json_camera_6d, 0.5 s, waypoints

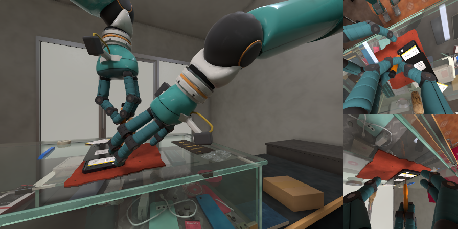R -67 66 240, -64 69 34, -47 0 -88, 85, tips 0 -51 145, 12 51 147, -12 51 147. L -118 6 253, 1 100 -1, -99 1 13, 0, tips 0 3 143, 12 -5 145, -12 -4 145. Base. Head -22 0. Camera 113, 0 -100 0
{"right": {"position": [-0.067, 0.066, 0.240], "rotation": [0.612, 0.722, -0.325, -0.469, 0.000, -0.883], "gripper": 0.085, "thumb": [0.000, -0.051, 0.145], "index": [0.012, 0.051, 0.147], "middle": [-0.012, 0.051, 0.147]}, "left": {"position": [-0.118, 0.006, 0.253], "rotation": [-0.126, -0.006, -0.992, -0.992, 0.014, 0.126], "gripper": 0.000, "thumb": [0.000, 0.003, 0.143], "index": [0.012, -0.005, 0.145], "middle": [-0.012, -0.004, 0.145]}, "base": [0.000, 0.000, 0.000], "head": [-0.391, 0.001]}

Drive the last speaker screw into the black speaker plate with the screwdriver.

{"right": {"position": [-0.067, 0.066, 0.240], "rotation": [0.612, 0.721, -0.325, -0.469, 0.000, -0.883], "gripper": 0.085, "thumb": [0.000, -0.052, 0.146], "index": [0.012, 0.051, 0.147], "middle": [-0.012, 0.051, 0.147]}, "left": {"position": [-0.118, 0.008, 0.253], "rotation": [-0.126, -0.006, -0.992, -0.992, 0.014, 0.126], "gripper": 0.000, "thumb": [0.000, 0.000, 0.142], "index": [0.012, -0.003, 0.144], "middle": [-0.012, -0.004, 0.144]}, "base": [0.000, 0.000, 0.000], "head": [-0.391, 0.000]}
